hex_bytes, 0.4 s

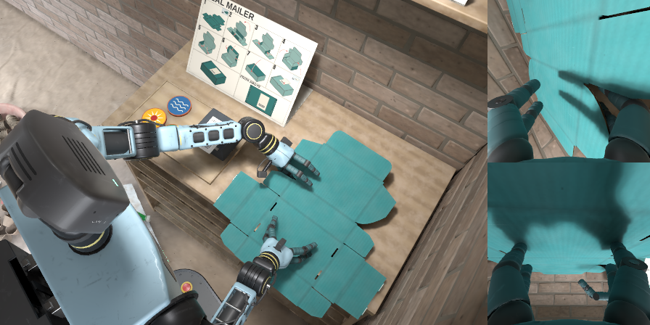R 122 1155 374, 49 57 66, -80 0 59, 112, tips 18 -66 131, 19 67 131, -19 66 131, -19 -66 131. L 166 1122 557, 72 61 -33, -38 74 55, 79, tips 18 48 131, 19 -48 131, -19 -48 131, -19 48 131. Base. Camera 1989, -1 88 47, 100 1 0

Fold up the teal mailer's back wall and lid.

8757FF8447F78007FE0008008008008008008008008008008008008008C679A75A878845ABA48980080080080080080080080080080080C800800800800
